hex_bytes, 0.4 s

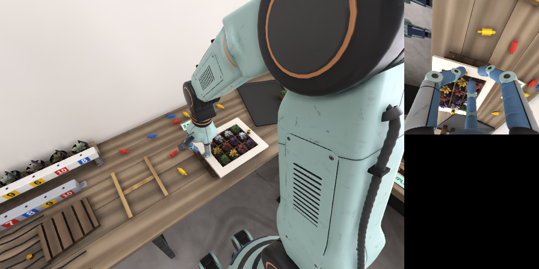R 1 554 377, 1 100 0, -38 0 93, 27, tips 0 -21 146, 19 11 146, -19 11 147. Base. Camera 657, 0 78 63, 100 0 0

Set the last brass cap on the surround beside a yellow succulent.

D8F71681381080860CCF2800800800800800800800800800800800800
